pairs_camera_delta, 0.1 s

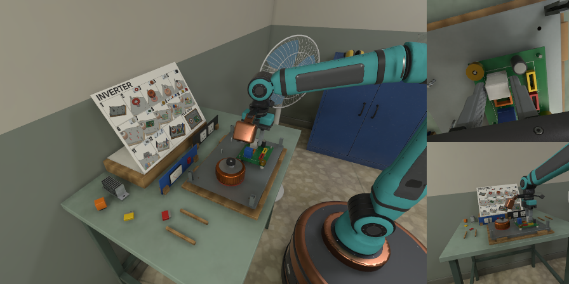R 166 -6 845, 1 82 57, 88 27 -40, 34. Base. Camera 1385, -1 -82 -58

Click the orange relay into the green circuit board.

position x=-1 y=-10 z=-7 | base forward=+0 left=+0 turn_left=+0.0
